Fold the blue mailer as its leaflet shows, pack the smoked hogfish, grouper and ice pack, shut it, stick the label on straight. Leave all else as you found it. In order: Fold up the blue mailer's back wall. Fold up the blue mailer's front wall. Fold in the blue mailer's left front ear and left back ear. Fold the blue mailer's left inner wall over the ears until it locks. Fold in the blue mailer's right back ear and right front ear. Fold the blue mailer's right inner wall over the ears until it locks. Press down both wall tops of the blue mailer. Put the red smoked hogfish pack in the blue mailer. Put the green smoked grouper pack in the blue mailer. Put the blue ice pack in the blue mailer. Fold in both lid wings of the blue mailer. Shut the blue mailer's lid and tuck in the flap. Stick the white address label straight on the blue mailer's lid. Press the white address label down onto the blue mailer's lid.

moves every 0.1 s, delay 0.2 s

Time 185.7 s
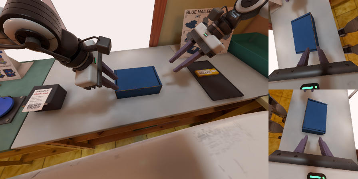C554 R544573341449586504485486598050e621507276 L471574313532588534509533406035e380511260 E486554

L441497484510503496500
L442499481510503496500
L443500478510503496500
L443501477510503496500
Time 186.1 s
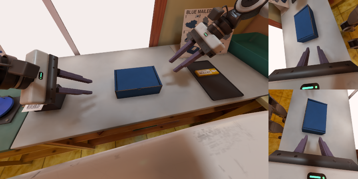C554 R544573341449586504485486598050e621507276 L445573306540579546507547412035e362525225 E486554

L443501476510503496500
L443501475510503496500e523527424
L443501475511504496500e527525438
L444501476511504496500e527525452
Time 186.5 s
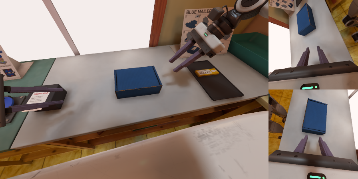C554 R544573341449586504485486598050e621507276 L420574295547568556507560421035e367538186 E486554

L445503476510503496500
L452509482509503496500
L461517488507503497500
L476523497504502499500
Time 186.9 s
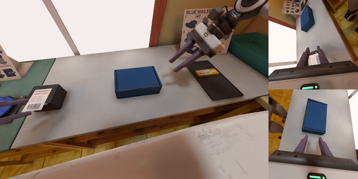C554 R544573341449586505485486598050e621507276 L397575286555554564509572431035e377547170 E486554

L489523503
L496515504e497503505
L499505502
hold
